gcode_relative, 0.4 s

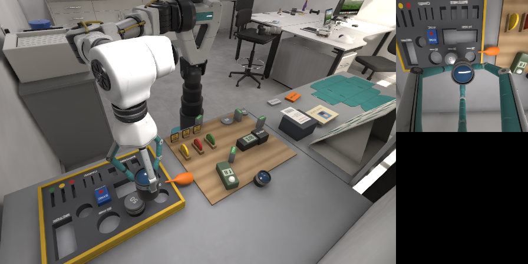R 634 -508 173, -1 0 -100, 50 87 0, 51, tips 0 -30 198, 29 17 199, -27 18 199. Base. Camera 955 -567 598, -63 42 -65, 51 86 5

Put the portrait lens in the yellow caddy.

G91 G1 X-7.0 Y-85.4 Z-12.2 A-0.2 B0.2 C1.2 S36.6
M100 (index) -0.4 1.5 0.0
